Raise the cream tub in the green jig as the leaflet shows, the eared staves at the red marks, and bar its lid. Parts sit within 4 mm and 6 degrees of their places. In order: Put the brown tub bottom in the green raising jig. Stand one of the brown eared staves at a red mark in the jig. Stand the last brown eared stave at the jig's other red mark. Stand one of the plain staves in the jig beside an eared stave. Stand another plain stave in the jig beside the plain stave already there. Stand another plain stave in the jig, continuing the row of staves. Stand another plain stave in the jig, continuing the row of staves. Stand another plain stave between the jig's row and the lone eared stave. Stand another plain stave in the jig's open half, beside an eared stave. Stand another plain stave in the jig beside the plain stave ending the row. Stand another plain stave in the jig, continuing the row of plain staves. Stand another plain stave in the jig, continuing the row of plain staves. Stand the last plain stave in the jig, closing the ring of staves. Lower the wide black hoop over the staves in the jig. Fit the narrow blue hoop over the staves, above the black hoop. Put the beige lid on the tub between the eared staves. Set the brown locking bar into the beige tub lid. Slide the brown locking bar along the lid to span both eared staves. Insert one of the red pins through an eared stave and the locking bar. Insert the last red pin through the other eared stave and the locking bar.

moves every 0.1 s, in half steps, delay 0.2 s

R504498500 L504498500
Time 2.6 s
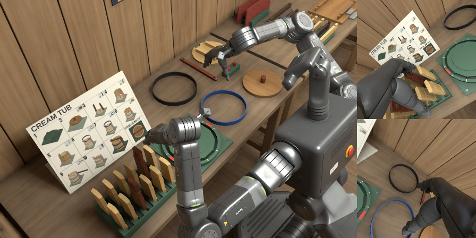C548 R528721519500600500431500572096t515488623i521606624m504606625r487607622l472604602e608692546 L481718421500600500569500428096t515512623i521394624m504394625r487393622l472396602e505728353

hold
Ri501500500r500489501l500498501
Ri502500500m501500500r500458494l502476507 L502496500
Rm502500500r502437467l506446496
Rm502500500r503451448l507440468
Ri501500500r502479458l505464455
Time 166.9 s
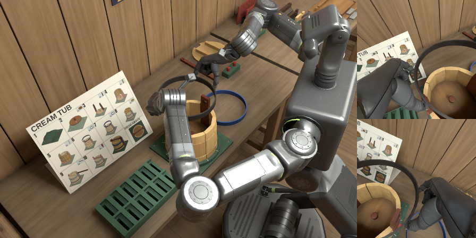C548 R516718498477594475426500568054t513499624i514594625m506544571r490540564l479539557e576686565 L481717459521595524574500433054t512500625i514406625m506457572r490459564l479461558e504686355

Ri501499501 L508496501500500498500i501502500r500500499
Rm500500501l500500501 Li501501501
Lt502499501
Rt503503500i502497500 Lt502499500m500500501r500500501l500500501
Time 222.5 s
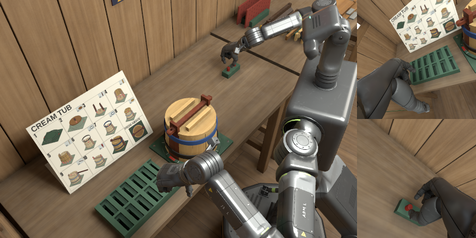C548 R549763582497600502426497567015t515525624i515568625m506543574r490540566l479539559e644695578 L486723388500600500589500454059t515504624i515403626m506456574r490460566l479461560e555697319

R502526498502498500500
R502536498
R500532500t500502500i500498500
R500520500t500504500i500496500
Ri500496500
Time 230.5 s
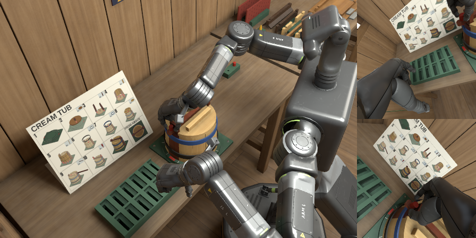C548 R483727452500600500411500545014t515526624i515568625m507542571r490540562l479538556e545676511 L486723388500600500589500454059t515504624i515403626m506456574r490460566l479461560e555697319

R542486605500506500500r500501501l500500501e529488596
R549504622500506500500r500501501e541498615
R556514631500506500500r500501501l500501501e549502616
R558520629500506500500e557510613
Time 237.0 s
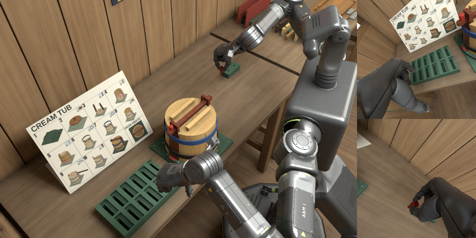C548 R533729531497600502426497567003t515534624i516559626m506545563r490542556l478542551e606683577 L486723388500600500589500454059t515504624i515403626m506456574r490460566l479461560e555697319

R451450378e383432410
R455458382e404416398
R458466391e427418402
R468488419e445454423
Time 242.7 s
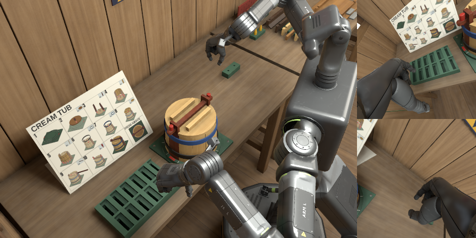C548 R527713526500600501426499567015t515526625i515568626m506544574r490540566l478539559e596666570 L486723388500600500589500454059t515504624i515403626m506456574r490460566l479461560e555697319

R500500502
hold
hold
hold
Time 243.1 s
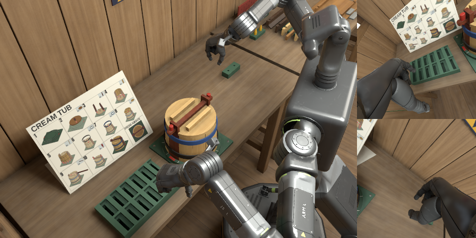C548 R527713526500600501426499567015t515526625i515568626m506544574r490540566l478539559e596666570 L486723388500600500589500454059t515504624i515403626m506456574r490460566l479461560e555697319

hold
hold
hold
hold
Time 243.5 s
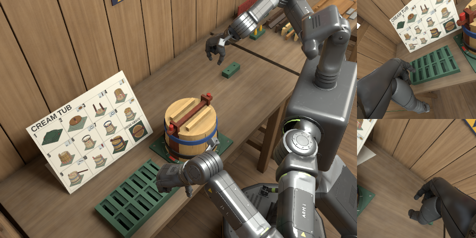C548 R527713526500600501426499567015t515526625i515568626m506544574r490540566l478539559e596666570 L486723388500600500589500454059t515504624i515403626m506456574r490460566l479461560e555697319

hold
hold
hold
hold
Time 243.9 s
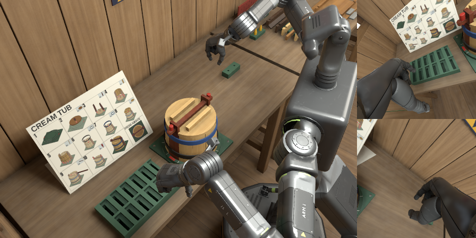C548 R527713526500600501426499567015t515526625i515568626m506544574r490540566l478539559e596666570 L486723388500600500589500454059t515504624i515403626m506456574r490460566l479461560e555697319

done
